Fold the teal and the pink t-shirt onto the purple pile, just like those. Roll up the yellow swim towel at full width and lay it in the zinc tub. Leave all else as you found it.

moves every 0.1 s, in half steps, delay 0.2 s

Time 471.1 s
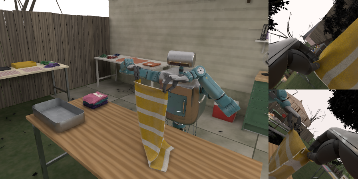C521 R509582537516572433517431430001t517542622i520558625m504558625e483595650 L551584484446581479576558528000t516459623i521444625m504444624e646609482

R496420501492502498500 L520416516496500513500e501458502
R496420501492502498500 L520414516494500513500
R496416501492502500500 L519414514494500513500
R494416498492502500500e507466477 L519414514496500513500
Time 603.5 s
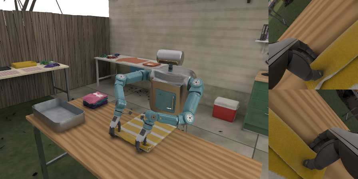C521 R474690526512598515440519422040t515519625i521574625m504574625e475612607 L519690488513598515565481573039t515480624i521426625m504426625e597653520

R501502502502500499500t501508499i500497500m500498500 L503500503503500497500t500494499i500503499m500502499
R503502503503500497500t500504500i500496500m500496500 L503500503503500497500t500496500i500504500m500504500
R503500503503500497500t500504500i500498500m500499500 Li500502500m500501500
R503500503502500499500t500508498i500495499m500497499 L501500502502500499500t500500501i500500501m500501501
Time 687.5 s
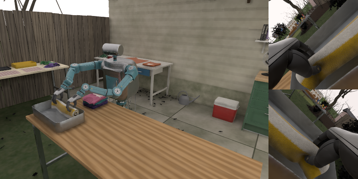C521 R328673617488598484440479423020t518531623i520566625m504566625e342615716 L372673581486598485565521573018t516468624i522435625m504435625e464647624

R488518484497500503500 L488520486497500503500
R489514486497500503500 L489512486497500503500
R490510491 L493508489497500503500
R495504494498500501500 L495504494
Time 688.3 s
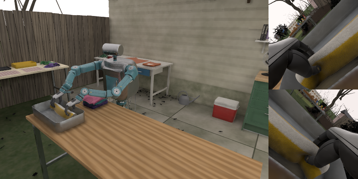C521 R325679614485597481440476423020t518531623i520566625m504566625e345619713 L369679577484597482565524572018t516468624i522435625m504435625e462648625

hold
L501498498
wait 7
R498500499
R495500496498500501500 L497500497498500501500
R494502492 L494500492
R493502489497500503500 L493502489495500503500
R491502489494500505500 L491502489
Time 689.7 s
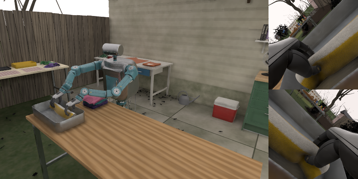C521 R324679613485597480440475424020t518531623i520566625m504566625e345619712 L368679576483597481565525572018t516468624i522435625m504435625e461647625

R491504489494498505500 L491504489494500505500
R491506489495498503500 L491504489
R491506489495500503500 L493508489496500505500
R492508491494500505500 L493508489494500505500
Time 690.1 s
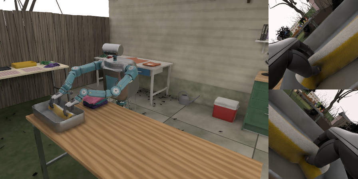C521 R322680610483596477442471424020t518531623i520566625m504566625e346621711 L366680574481596478564529571018t516468624i522435625m504435625e460646626

R492510491494500505500 L492512491494500505500
R492510491 L493512494
R495510494497500503500e507504492 L495512494497500503500m501505498
R497510495497500503500 L497508495
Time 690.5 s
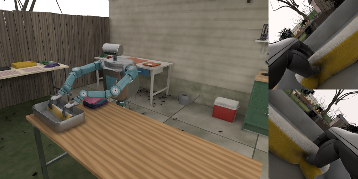C521 R320682608481595474442468425020t518531623i520566625m504566625e348623709 L364681572478595476563532570018t516467623i522435625m504434625e459646627

R497506497 L497506497498500501500
R498504499498500501500i500489497 L499504498
hold
hold
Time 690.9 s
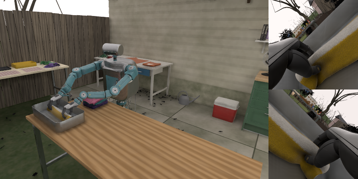C521 R320683608479594473443466426020t518531623i520566625m504566625e349624709 L364683571477594475563534570018t516467623i522435625m504434625e458646627

Rt499512496
hold
hold
Rt499512497
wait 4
L500500500
R498498499
R498498499500500500500t499510498i500491498 Lt500489497i499510497
R500498500t498508498i500492498m500496499 L500498500t500495499i499506498m500503499
R500498500502500499500t498507498i500492498 L500498500500500500500t499505501i499499500m500499500
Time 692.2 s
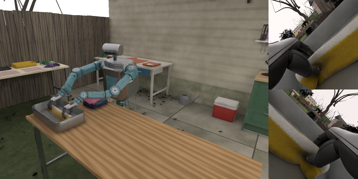C521 R320683608479594473443466426020t518531623i520566625m504566625e348624709 L364683571478594475563534570018t516467623i522435625m504434625e458646627

Rt498502499i500496499m500498499 L501498498t499507501i500497500m500498500
R500498500t498495501i501503500m500503500 Lt499509501i500496500m500496500
Rt498493501i501505500m500504500 L500498500t499508500i500496499m500496499
R500498500t498494501i501505500m501504500 L500496500502500499500t499507500i500496500m500496500
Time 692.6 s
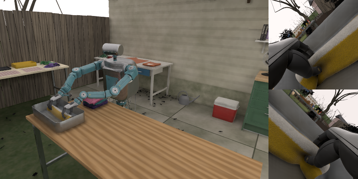C521 R320682608480594474442467425023t517528624i520567626m504567626e348623709 L364682571478594475563534570027t516473624i521431626m504432626e458646627

R500496500t498494499i500505499m501505499 Lt499507500i500495500m500496500
Rt498496499 L498496501t500506499i500496500m500496500
R500496500t498494499i500505500m500506499 Lt500503500i500497500m500497500
R500496500501500498500m500503500 L500496500t501502500i500497500m500496500
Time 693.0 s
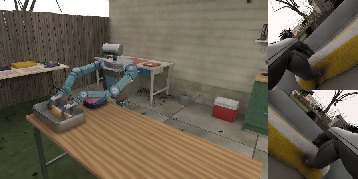C521 R320682608480594474442467425039t515520625i521574625m504573625e348623709 L364682571478595476563533570041t514482625i521426626m504426625e458645627

R500496500t500494499i500504500m500504500 L500494500i500497500m500496500
R500496500502500501500t501496500i500504500m500504500 L500494500501500498500t500503500i500495500m500495500
R500494500502500501500 L500494500t500503500
R502492499502500499500t501497501i500505500m500505500 L500494500t500504500i500496500m500496500
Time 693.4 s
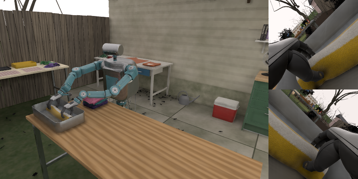C521 R320681608481595474442468425050t514513624i521578625m504578625e348622709 L364681571478595476563532571048t515485624i521422625m504421625e458645627

R502492501 L502492501502500499500t500504500i500496500m500496500
R500490500501500498500t500496500i500505500m500505500 L500488500t500504500i500496500m500496500
R499490502502500499500 L500488500502500499500t500504500i500496500m500496500
R500486500502500499500t500496500i500504500m500504500 L499486502502500499500t500504500i500496500m500496500
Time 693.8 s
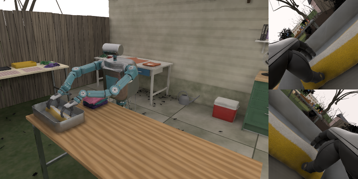C521 R320679608481595475442469425059t515510624i521584625m504584625e348621709 L364679571480595477564531571058t515489624i521417625m504417625e458644626

R502484501502500499500t500496500i500504500m500504500 L501484502t500505500i500496500m500495500
R503472503503500497500t500496500i500504500m500504500 L503472503503500497500t500504500i500496500
R505454506503500497500t500495500i500504500m500505500 L505456504503500497500t500505500i500495500m500495500
R504438507503500497500i500504500e489458509 L505438506503500497500t500505500i500496500m500496500e501474484
